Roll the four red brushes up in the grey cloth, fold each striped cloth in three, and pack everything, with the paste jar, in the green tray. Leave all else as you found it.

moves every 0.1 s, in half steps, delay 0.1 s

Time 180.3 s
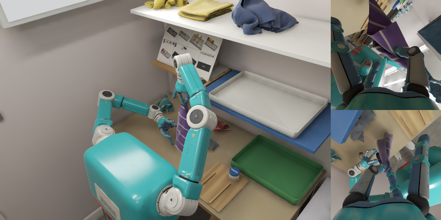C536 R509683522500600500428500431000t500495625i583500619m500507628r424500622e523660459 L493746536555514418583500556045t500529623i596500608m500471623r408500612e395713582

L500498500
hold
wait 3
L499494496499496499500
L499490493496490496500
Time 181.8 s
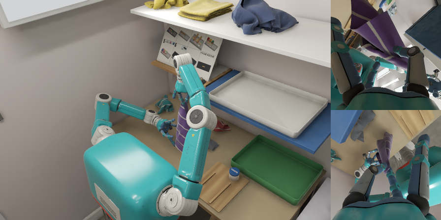C536 R509683522500600500428500431000t500495625i583500619m500507628r424500622e523660459 L496741531569503427573500569045t500529623i596500608m500471623r408500612e390717582

L503496494
hold
L499498499
hold
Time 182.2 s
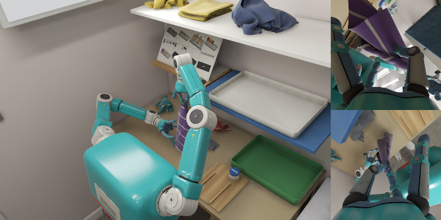C536 R509683522500600500428500431000t500495625i583500619m500507628r424500622e523660459 L496741530569503427573500569045t500529623i596500608m500471623r408500612e391717582

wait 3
L500498497t500495500m500505500
hold
L500496497t500495500m500505500
Lt500495500m500505500
Lt500495500m500505500
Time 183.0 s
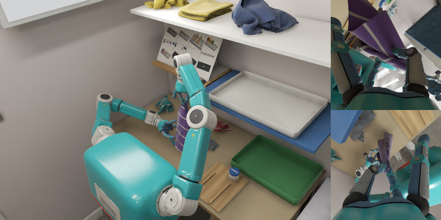C536 R509683522500600500428500431000t500495625i583500619m500507628r424500622e523660459 L496741529569503427573500569035t500524623i596500608m500476623r408500612e391717582

Lt500495500m500505500
L499498499t500495500m500505500
Lt500495500m500506500
Lt500495500m500506500
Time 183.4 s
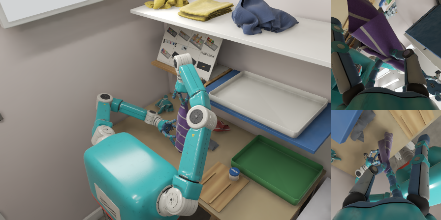C536 R509683522500600500428500431000t500495625i583500619m500507628r424500622e523660459 L496741529569503427573500569023t500518623i596500608m500482623r408500612e391718582

Lt500495500m500506500
Lt500495500m500506500
Lt500495500m500506500
Lt500495500m500506500
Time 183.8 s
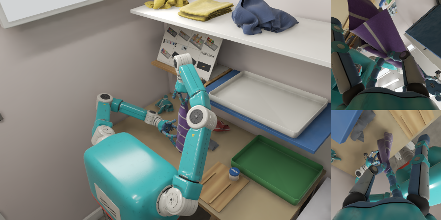C536 R509683522500600500428500431000t500495625i583500619m500507628r424500622e523660459 L496741529569503427573500569010t500511623i596500608m500488624r408500612e391718582

Lt500495500m500506499
Lt500495500m500507500
Lt500495500m500507502
Lt500494500m500508501
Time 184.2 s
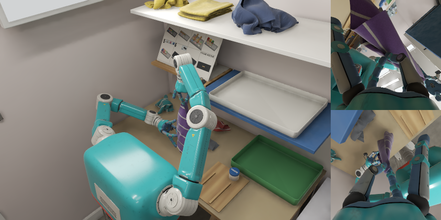C536 R509683522500600500428500431000t500495625i583500619m500507628r424500622e523660459 L496741529569503427573500569000t500506624i596500608m500494625r408500612e391718582

L497496500t500494499
L493494504t500494497m500512495
L486492511t500487492i499500501m500523488r498500499
L480488517t500481487i497500503m500532479r501500501
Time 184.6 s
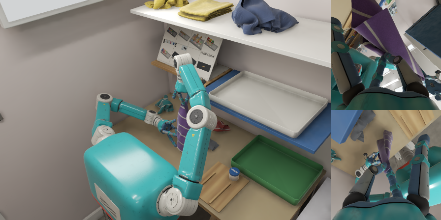C536 R509683522500600500428500431000t500495625i583500619m500507628r424500622e523660459 L496740530569503427573500569000t500504625i596500608m500496627r408500612e389717582

L476486521t500480486i495500504m500533477r504500503e473476495
L476486521i495500504m500533478r506500504
L478488518i495500504r506500504
L484490515i495500504r506500504
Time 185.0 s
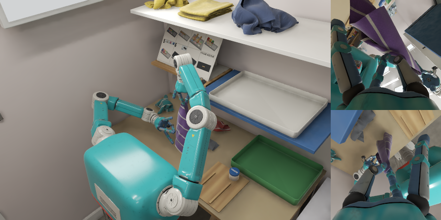C536 R509683522500600499428500431000t500495625i583500619m500507628r424500622e523661459 L491738535569503427573500569000t500503624i591500612m500496627r412500615e384712580

L489492508t500499499m500501496r502500501
Lt500499499i501500500m500500497r497500497
L497498500i504500497m500501496r492500495
Lt500495498i504500497m500508494
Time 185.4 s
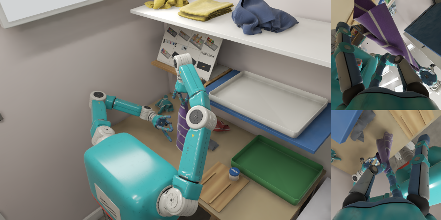C536 R509683522500600500428500431000t500495625i583500619m500507628r424500622e523661459 L489737536569503427573500569000t500504624i589500614m500494626r414500616e383712580

Lt500497499i503500498m500507496r497500498
Lt500498499i504500497r499500499
L499496499t500499499i504500496m500506497r499500499
Li503500497m500505497r497500498
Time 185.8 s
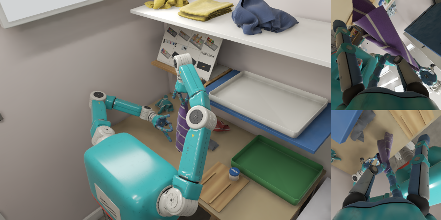C536 R509683522500600500428500431000t500495625i583500619m500507628r424500622e523661459 L489737537569503427573500569000t500503623i593500612m500493625r409500612e383712580

Lm500506497
hold
Lm500506496
Li503500497
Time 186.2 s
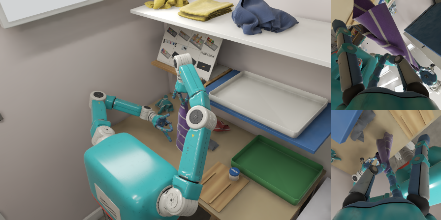C536 R509683522500600500428500431000t500495625i583500619m500507628r424500622e523661459 L489737537569503427573500569000t500503623i592500613m500493625r406500610e383711580

Lt500499499
Lt500498498i503500498m500507496
Li502500498m500508496r501500501
Lt500497498i501500499m500508496r502500502
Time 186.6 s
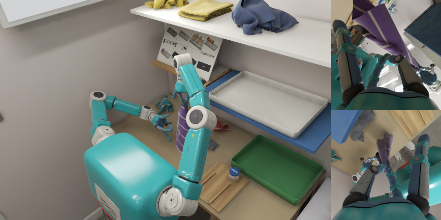C536 R509683522500600500428500431000t500495625i583500619m500507628r424500622e523661459 L489737537569503427573500569000t500503622i592500612m500493624r406500611e383711580

Li499500501
Lt500498499i496500503r502500502
Li497500503
Li498500501
Li499500501r501500501
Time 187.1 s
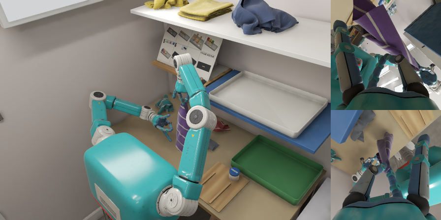C536 R509683522500600500428500431000t500495625i583500619m500507628r424500622e523661459 L489737537569503427573500569000t500503622i589500614m500494624r409500613e383711580

Li499500501m500507496
Li498500501
R499494499501496499500 L499496499496500501500t500503500i499500500m500502498r499500499
R499490496504488499500 L500494497490500504500t500517501i504500497m500488500r497500497
R499484490504480499500 L501492496483502508500t500527501i508500494m500475500
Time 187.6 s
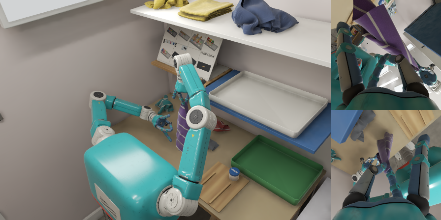C536 R509683522501600500430501429000t500495625i583500619m500507628r424500622e523660458 L489737537569502427573502569000t500505622i588500615m500493624r410500614e383712580

R499482487504472499500 L500492494477504511500t500524500i507500494m500474500r496500497
R497480489506468497500 L500492494473504512500t500516499
R497480489507468499500 L500490494473504512500t500506499i502500498m500491499r497500497
R499480487507470499500 L500490494474504511500t500502500i503500497r497500497
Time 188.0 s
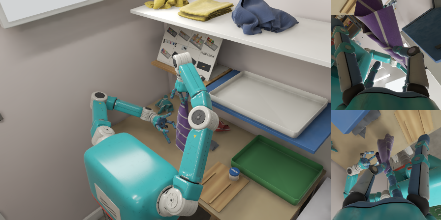C536 R509679520501600505446505416000t500495625i583500619m500507628r424500622e526658455 L489735536567494426573520565050t500532623i593500611m500469624r407500612e385714580

R499480487506470497500 L500490494474504511500m500499500r497500497
R497480489506468497500e506482480 L500490494476502512500r495500496
R497480489506468500500e506482477 L500490494474504514500m500501500
R499480487506468500500 L500490492473504512500t500499500r498500498
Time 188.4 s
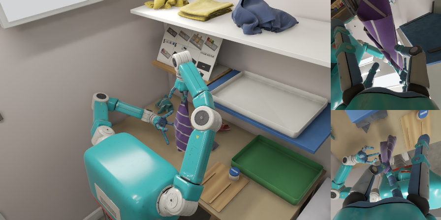C536 R509676518501600510467509406000t500495625i583500619m500507628r424500622e528655451 L489733535566486426572539557053t500533623i593500611m500467623r407500611e386716581

R499480487506468497500 L502492493474504511500r497500498
R497480489506470497500 L500490494474504511500
R499480487507470499500 L500490494474504511500
R499480487507468499500 L500490494473504512500
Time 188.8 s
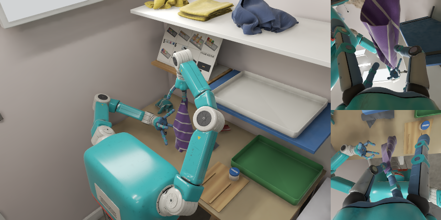C536 R509672516500599514491514401000t500495625i583500619m500507628r424500622e530654448 L490732533565476428570556545051t500532623i593500611m500468623r405500609e387718581

R499480487506468497500 L502490493474504514500
R497480489506468497500 L500490489474506511500e513504502
R499480487507470496500 L500492486474508508500e514508503
R500480486506470494500 L502490484476512507500
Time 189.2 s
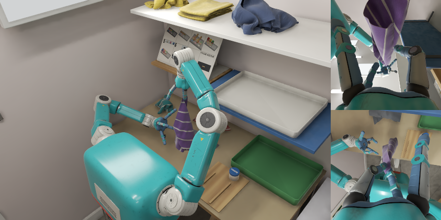C536 R509668514497598519515519403000t500495625i583500619m500507628r424500622e532653446 L490730532565468431566569530051t500532623i593500611m500468623r404500608e389720581

R500480486506470492500 L503492483477514508500
R500478486507470493500 L503490483476512507500
R500478486507470493500 L502492482474512508500
R500480486507470493500e505492482 L502492482474514508500
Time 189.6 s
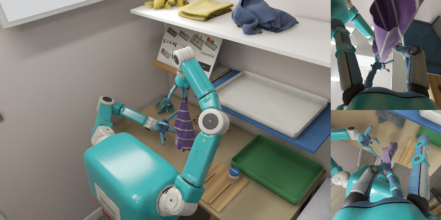C536 R510664511498597523538522410000t500495625i583500619m500507628r424500622e534653443 L491728528560458432564576510051t500532623i593500611m500468623r404500608e393724582

R499480487507470490500e503486475 L502492484476512507500
R502480484507470490500e503488477 L502490482476512507500
R499480484507470493500 L502490482476514507500
R500480486507470493500 L503492483474512508500
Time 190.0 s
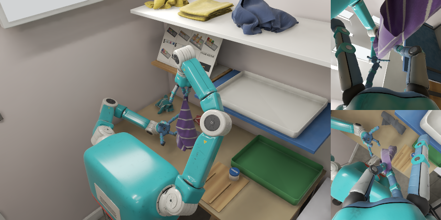C536 R510660508498596528559524423000t500495625i583500619m500507628r424500622e535651439 L491727524556449435560579488051t500532623i593500611m500468623r404500608e398728582

R500480486507470493500 L503492483474512508500
R500480486507470493500 L500492480476514507500
R500480486506470492500 L502492482476512507500
R502482487506472492500 L503492483479510507500
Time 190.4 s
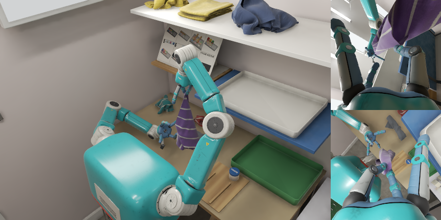C536 R510656505496594533576524440000t500495625i583500619m500507628r424500622e536650436 L492725521553440440553578468051t500532623i593500611m500468623r404500608e401733581

R500484489506474494500 L502492484480510505500
R499486490504480496500 L502492487484510504500
R499488493503486497500 L500494492489506503500
R499492496503492497500 L499496496493502501500
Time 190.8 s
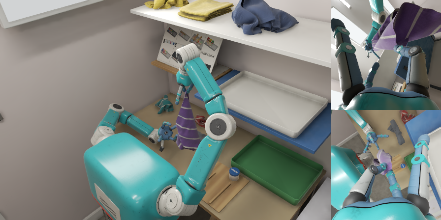C536 R511654503495593535586522454000t500495625i583500619m500507628r424500622e538651435 L493724518551434445547575453051t500532623i593500611m500468623r404500608e404737581

hold
hold
L499498499
hold
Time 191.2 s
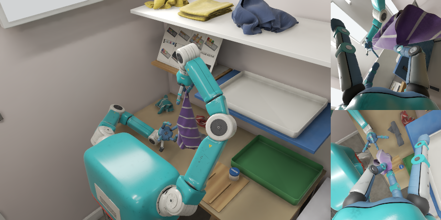C536 R511653503495593536588522457000t500495625i583500619m500507628r424500622e538651435 L493724518551433447547574451051t500532623i593500611m500468623r404500608e404737580

hold
hold
hold
hold
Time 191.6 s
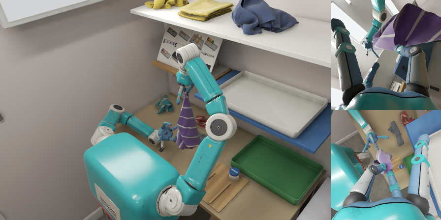C536 R511653503495593536587522457000t500495625i583500619m500507628r424500622e538651435 L493724518551433447547574452051t500532623i593500611m500468623r404500608e404737580

hold
hold
hold
hold
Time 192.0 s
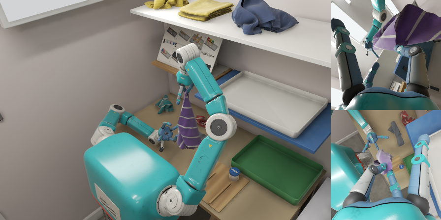C536 R511653503495593536587522457000t500495625i583500619m500507628r424500622e538651435 L493724518551433447547574452051t500532623i593500611m500468623r404500608e404737580

hold
hold
hold
hold
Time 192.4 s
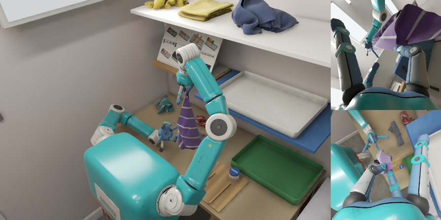C536 R511653503495593536587522457000t500495625i583500619m500507628r424500622e538651435 L493724518551433447547574452051t500532623i593500611m500468623r404500608e404737580

hold
hold
hold
hold
L501498501500508503500t500496500i503500497m500505500
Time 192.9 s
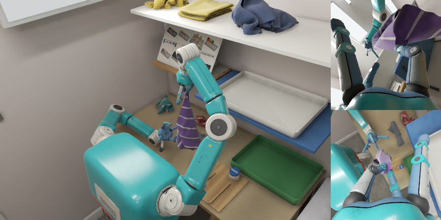C536 R511653503495593536587522457000t500495625i583500619m500507628r424500622e538651435 L493724518551433447547574452051t500532623i593500611m500468623r404500608e404737580

L507500504499516504500
L511502506497522506500t500496500m500505500
L514504509496526507500m500502500e531478503
L515506510496528510500t500496499i502500498m500508498r501500501e532480502
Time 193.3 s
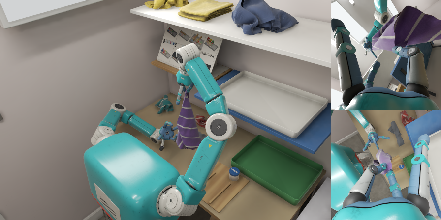C536 R511653503495593536587522457000t500495625i583500619m500507628r424500622e538651435 L494725519546434441537575445042t500528623i593500611m500473623r404500608e409734581

L514504509496530510500t500498500i503500497m500502500r500500501
L514504509496530507500t500495498i503500498m500508497r501500501
L515504510496530507500t500500501i504500497m500499501r501500500
L515504510497528508500t500497499i503500498m500506498
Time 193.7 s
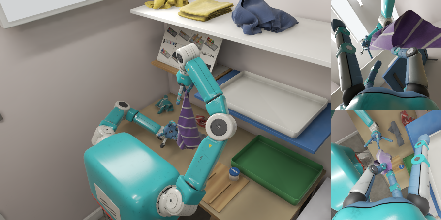C536 R511653503495593536587522457000t500495625i583500619m500507628r424500622e538651435 L498726521537434434519575436032t500524622i594500611m500478622r405500609e416732581

L514504509496528510500t500501501i502500498m500497501r497500497
L515504507496530510500m500497501r497500497
L515504505497530508500
L517502497498528507500r497500497
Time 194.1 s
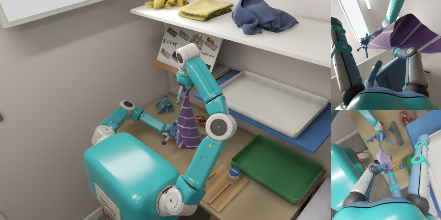C536 R511653503495593536587522457000t500495625i583500619m500507628r424500622e538651435 L501728523526435429498573432034t500524623i596500609m500477623r407500611e425731579

L519500493497528508500
L519500490498530510500e548492484
L519500490500530508500
L520498489500528508500
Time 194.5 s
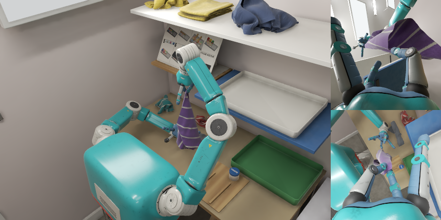C536 R511653503495593536587522457000t500495625i583500619m500507628r424500622e538650435 L505729522514435425478572434036t500524623i596500608m500476623r407500611e435730576

L520500489500528508500
L517500492500526508500
L514498492500522506500
L510498493501516504500
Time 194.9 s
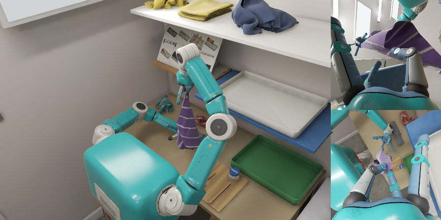C536 R511653503495593536587522457000t500495625i583500619m500507628r424500622e538650435 L509729520502436424461570440036t500524623i596500608m500476623r407500611e444731571

L507498493500512503500
hold
hold
L497498500500500500500
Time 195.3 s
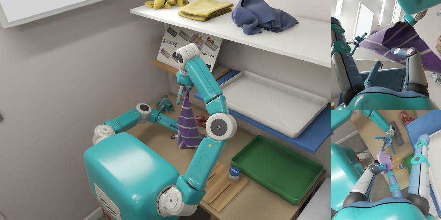C536 R511653503495593536587522457000t500495625i583500619m500507628r424500622e538650435 L510729519498436424455569443036t500524623i596500608m500476623r407500611e446731570

hold
L500496497
L500492492
L499486484
L500480477
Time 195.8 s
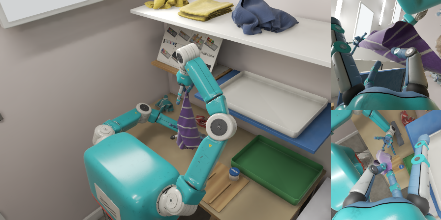C536 R511653503495593536587522457000t500495625i583500619m500507628r424500622e538650435 L510728518498435424455569443036t500524623i596500608m500476623r407500611e446731570

L501474472
L501474472
L499480476
L499484482
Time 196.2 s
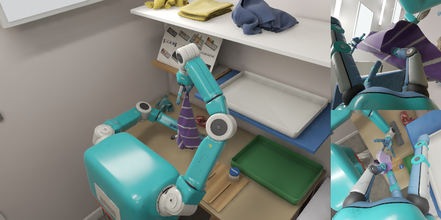C536 R511653503495593536587522457000t500495625i583500619m500507628r424500622e538650435 L511724512498435424455569443036t500524623i596500608m500476623r407500611e447729570

L499488487
L499492493
L499496496
hold
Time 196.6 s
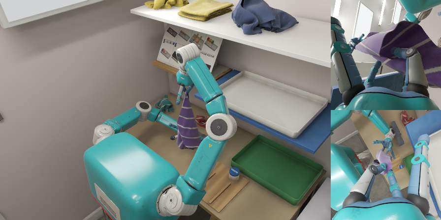C536 R511653503495593536587522457000t500495625i583500619m500507628r424500622e538650435 L511723511498435424455569443036t500524623i596500608m500476623r407500611e447728570

hold
L499496499t500496500m500505500
hold
L500496497t500496500m500505500
Lt500496500m500505500
Lt500496500m500505500
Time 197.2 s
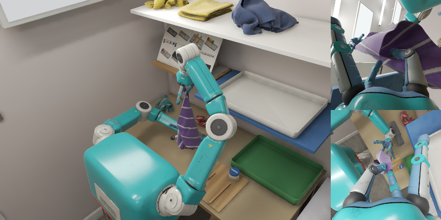C536 R511653503495593536587522457000t500495625i583500619m500507628r424500622e538650435 L511722511498435424455569443027t500520623i596500608m500480623r407500611e447728570

Lt500496500m500505500
Lt500496500m500505500
Lt500496500m500506500
Lt500496501m500506500
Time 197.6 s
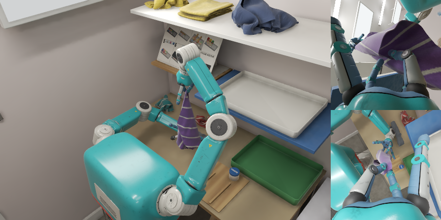C536 R511653503495593536587522457000t500495625i583500619m500507628r424500622e538650435 L511722511498436424455569443016t500515623i596500608m500486623r407500611e447728570

Lt500496500m500506499
Lt500495500m500506500
Lt500494500m500506500
Lt500495500m500505500
